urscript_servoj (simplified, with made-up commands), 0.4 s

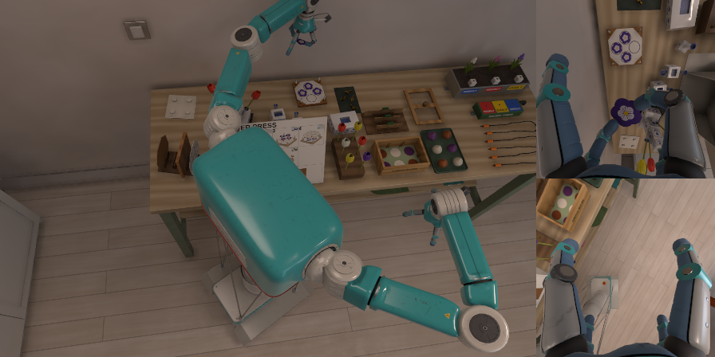R joints 84 85 -66 127 91 -82 -163, 417 -305 355, 34 -1 -94, -66 -71 -23, 126, tips 0 -80 119, 80 0 119, 0 80 119, -80 0 119. L joints 77 63 -56 47 -96 102 -75, 555 513 329, -1 -1 -100, 27 -96 0, 33, tips 0 23 111, 89 0 114, 0 -23 111, -90 0 114. Torso joints 586. Base. Camera -259 -305 1390, 29 34 -89, 81 -59 4
right: servoj([1.4699, 1.4818, -1.1448, 2.2200, 1.5811, -1.4371, -2.8386])
right: rq_move(0)
right: set_thumb([0.000, -0.080, 0.119])
right: set_index([0.080, 0.000, 0.119])
right: set_middle([0.000, 0.080, 0.119])
right: set_ring([-0.080, 0.000, 0.119])
left: servoj([1.3516, 1.0924, -0.9743, 0.8142, -1.6781, 1.7869, -1.3018])
left: rq_move(189)
left: set_thumb([0.000, 0.023, 0.111])
left: set_index([0.089, 0.000, 0.114])
left: set_middle([0.000, -0.023, 0.111])
left: set_ring([-0.090, 0.000, 0.114])
set_torso([0.586])
set_base([0.000, 0.000, 0.0000])

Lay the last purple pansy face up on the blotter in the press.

right: servoj([1.4717, 1.4802, -1.1445, 2.2215, 1.5810, -1.4390, -2.8354])
right: set_thumb([0.000, -0.079, 0.120])
right: set_middle([0.000, 0.081, 0.119])
left: servoj([1.3501, 1.0951, -0.9737, 0.8159, -1.6775, 1.7863, -1.3024])
left: rq_move(197)
left: set_thumb([0.000, 0.022, 0.110])
left: set_middle([0.000, -0.021, 0.110])
left: set_ring([-0.093, 0.000, 0.111])
set_base([0.004, 0.007, -0.1563])
